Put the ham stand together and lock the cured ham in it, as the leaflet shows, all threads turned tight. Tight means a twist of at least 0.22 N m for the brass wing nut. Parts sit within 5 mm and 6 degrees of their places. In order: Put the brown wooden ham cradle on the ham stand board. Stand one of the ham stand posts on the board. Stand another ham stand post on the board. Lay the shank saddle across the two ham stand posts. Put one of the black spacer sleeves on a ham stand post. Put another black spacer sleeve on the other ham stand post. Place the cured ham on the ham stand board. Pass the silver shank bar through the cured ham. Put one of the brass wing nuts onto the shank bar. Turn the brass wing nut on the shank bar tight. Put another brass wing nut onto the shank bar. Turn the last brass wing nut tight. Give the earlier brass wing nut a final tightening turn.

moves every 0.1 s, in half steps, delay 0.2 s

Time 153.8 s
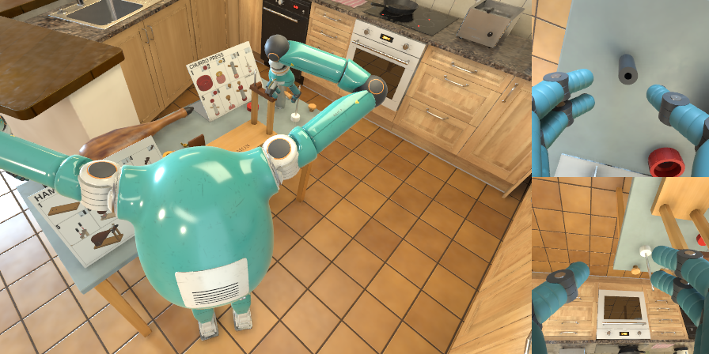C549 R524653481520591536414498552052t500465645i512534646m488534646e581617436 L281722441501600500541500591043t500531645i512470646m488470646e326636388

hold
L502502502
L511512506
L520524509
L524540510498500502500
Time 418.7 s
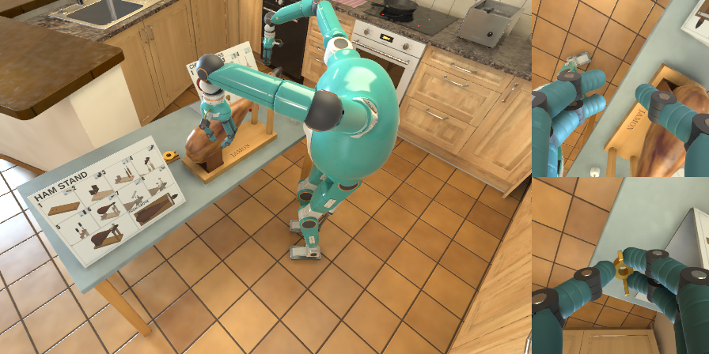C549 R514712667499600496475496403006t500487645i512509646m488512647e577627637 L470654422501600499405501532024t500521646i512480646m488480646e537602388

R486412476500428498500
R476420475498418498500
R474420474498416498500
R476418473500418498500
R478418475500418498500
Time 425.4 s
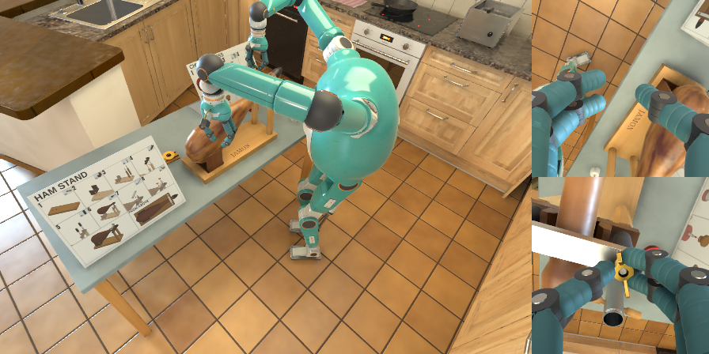C549 R497669557500600500418500557006t500487645i512509646m488512647e542611618 L470654422501600499405501532024t500521646i512480646m488480646e537602388

R500502498500586500500t500507497i500497499m500492497
R500502498500588500500t500508497
R497502496500588500500t500508496i500496499m500491497
R497502496500588500500
R497500496500588500500
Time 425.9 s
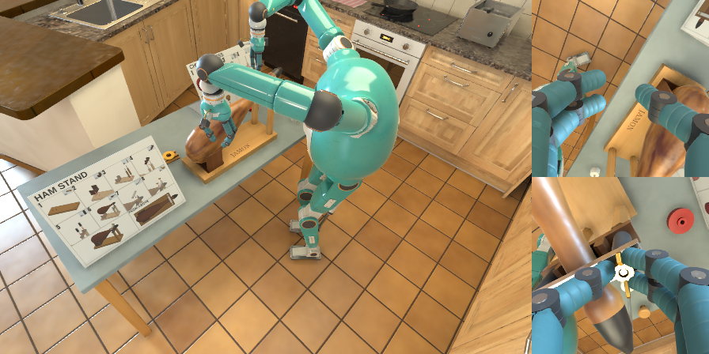C549 R497669557500600500478500598006t500488645i512509646m488512647e542610617 L470654422501600499405501532024t500521646i512480646m488480646e537602388

R497500496500588500500t500507497m500491497
R497502496498586500500
R499502496498586500500
R499500496500588500500
R497500496500588500500
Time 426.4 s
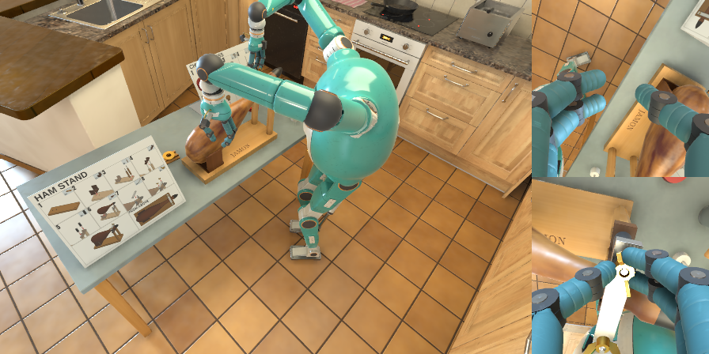C549 R496669557500600500557500582006t500488645i512509646m488513647e542609616 L470654422501600499405501532024t500521646i512480646m488480646e537602388

R497500496500588500500
R498500498500588500500
R497502496498588500500
R497502496498588500500
R497500496500586500500
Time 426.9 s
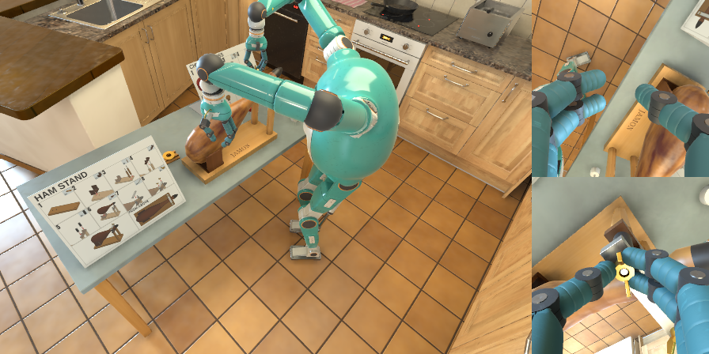C549 R496669557500600500599500513006t500488645i512509646m488513647e543607615 L470654422501600499405501532024t500521646i512480646m488480646e537602388

R497500496500586500500
R497500496500588500500
R500500498500588500500
R499500496500586500500
R497500496500588500500
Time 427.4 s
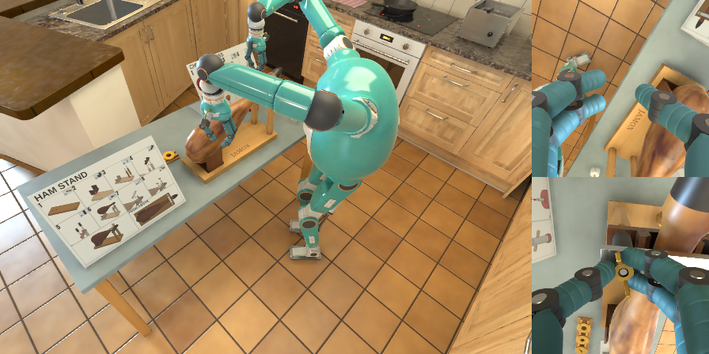C549 R496669557500600500577500436006t500488645i512509646m488512647e544605615 L470654422501600499405501532024t500521646i512480646m488480646e537602388

R497500496500588500500
R497502496498586500500
R498502498498578500500
R498500498500546500500
R498502498500516500500
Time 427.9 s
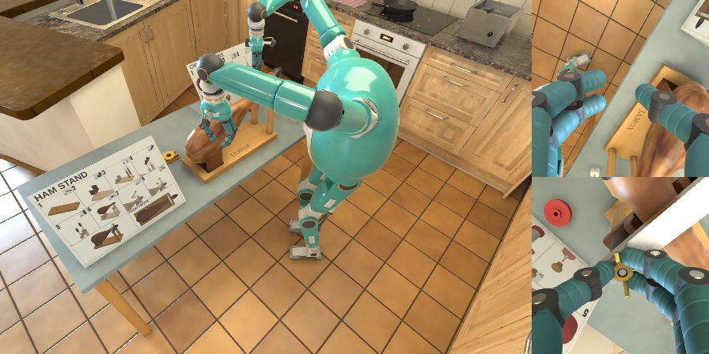C549 R496669557500600500506500400006t500487645i512508646m488511647e544604614 L470654422501600499405501532024t500521646i512480646m488480646e537602388

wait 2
R498500498t500506498i500498499m500494498
R498498498t500502500i500499500m500498500
R502488498500494500500t500499500i500501500m500501500
R504478497500482500500t500498500i500503500m500502500
R506468499500456500500t500497499i500504499m500503499
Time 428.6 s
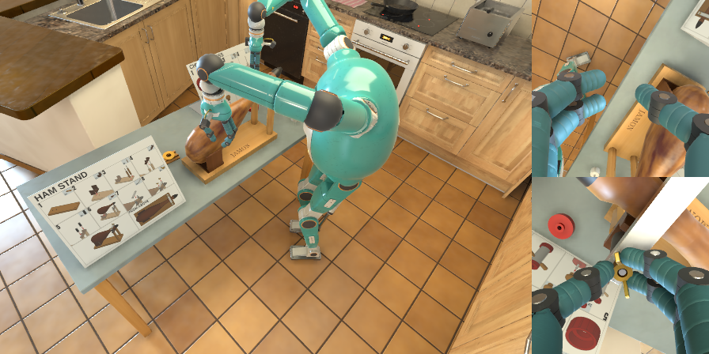C549 R496669557500600500492500400007t500486646i512508646m488512647e545603614 L470654422501600499405501532024t500521646i512480646m488480646e537602388

R506470501502428500500t500496500i500505500m500504500
R502482502502412500500t500498500i500506500
R499494504500402500500t500499500i500505501e496508503
R497500505500400500500
R497500505500398500500m500501500
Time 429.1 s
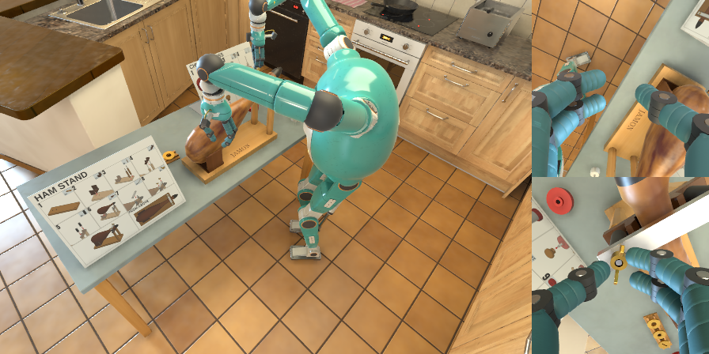C549 R497663557500600500548500412015t500483645i512514646m488516647e545604615 L470654422501600499405501532024t500521646i512480646m488480646e537602388

R496502503500398500500
R494500503500400500500
R494500501500400500500e496506503
R496500501500400500500
R496500499500398502500
